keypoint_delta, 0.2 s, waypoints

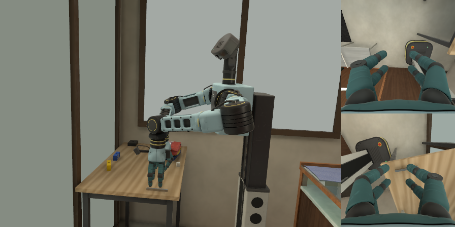R -27 480 1281, -1 100 -1, -96 0 29, 34, tips 18 -25 131, 19 25 131, -19 25 131, -19 -25 131. L -39 419 963, -1 100 0, 6 0 100, 45, tips 18 30 131, 19 -31 131, -19 -31 131, -19 31 131. Base. Camera 1450, 1 16 99, 100 -4 0

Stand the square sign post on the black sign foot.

R489513527500499488502499514t500500500i500500500m500500500r500500500 L500500500500500496500500505t500500500i500500500m500500500r500500500 B500500500
